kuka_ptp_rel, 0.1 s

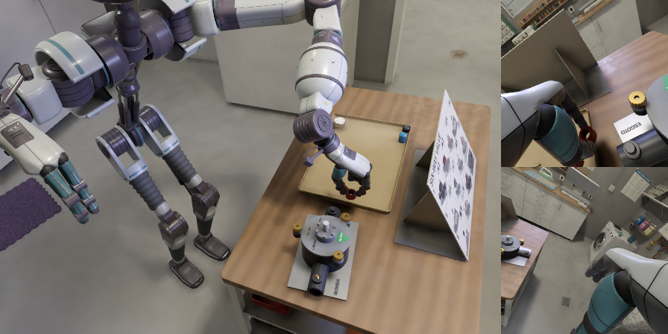R joints 103 94 -42 126 -88 87 -146, 496 -455 1293, 0 0 -100, 100 0 0, 119, tips 21 -14 152, 30 130 154, 6 130 155. L joints 119 39 -115 105 49 -74 104, 770 162 895, 0 2 -100, -91 -42 0, 12, tips 22 -36 153, 23 -81 155, 8 -55 79. Torso joints 464. Base. Camera 1124 -569 1795, -52 49 -69, 76 64 -12

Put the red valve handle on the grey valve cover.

R: PTP_REL {A1 0.14, A2 -0.14, A3 0.19, A4 -0.09, A5 0.04, A6 0.24, A7 0.01}
L: PTP_REL {A1 1.27, A2 0.60, A3 -0.38, A4 0.29, A5 0.65, A6 5.00, A7 -6.44}
L: GRIP(0.0)
SET_torso({t1 -1.2})
